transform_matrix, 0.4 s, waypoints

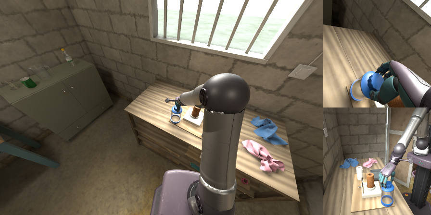R 581 161 171, 1 0 -100, 98 20 1, 48, tips 14 16 124, 21 81 126, 3 79 126, -13 72 122, -28 74 109. Base. Camera 19 170 796, 65 13 -75, 20 -98 0
matrix: -0.198 0.980 0.011 0.581 0.980 0.198 0.001 0.161 -0.001 0.011 -1.000 0.171; gripper: 0.048; thumb: 0.014 0.016 0.124; index: 0.021 0.081 0.126; middle: 0.003 0.079 0.126; ring: -0.013 0.072 0.122; little: -0.028 0.074 0.109
base: 0.000 0.000 0.000

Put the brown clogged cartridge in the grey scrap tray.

matrix: -0.097 0.995 0.035 0.583 0.993 0.094 0.075 0.139 0.071 0.042 -0.997 0.224; gripper: 0.089; thumb: 0.015 -0.005 0.124; index: 0.021 0.099 0.126; middle: 0.004 0.099 0.126; ring: -0.013 0.098 0.122; little: -0.027 0.097 0.106
